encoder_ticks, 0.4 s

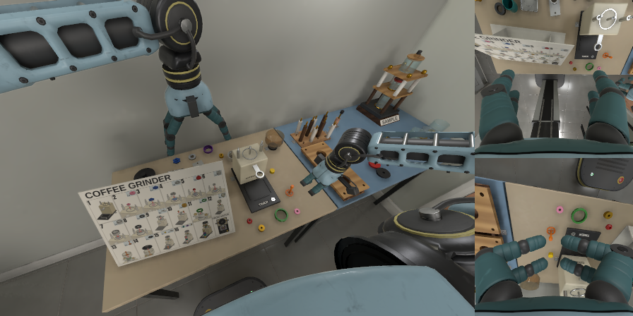R joints 38 106 -65 131 -100 56 112, 317 -395 927, 10 2 -99, -16 99 1, 17, tips 19 -17 107, 19 16 107, -19 16 107, -19 -16 107. L joints 120 4 -100 77 -59 90 -19, 435 -55 1171, 0 0 -100, 0 -100 0, 112, tips 19 66 131, 19 -66 131, -19 -66 131, -19 66 131. Torso joints 758. Base. Head -22 50. Camera 124 -31 1454, 60 -24 -77, -37 -93 0
2478,3257,1304,3540,910,2686,3320,17,19,-17,107,19,16,107,-19,16,107,-19,-16,107,3415,2089,909,2929,1376,3067,1832,112,19,66,131,19,-66,131,-19,-66,131,-19,66,131,758,0,0,2048,1801,2617

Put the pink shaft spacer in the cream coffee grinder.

2404,3122,1239,3458,724,2596,3384,21,19,-19,109,19,18,109,-19,18,109,-19,-18,109,3415,2089,909,2928,1377,3067,1831,112,19,66,131,19,-66,131,-19,-66,131,-19,66,131,758,0,0,2048,1801,2617
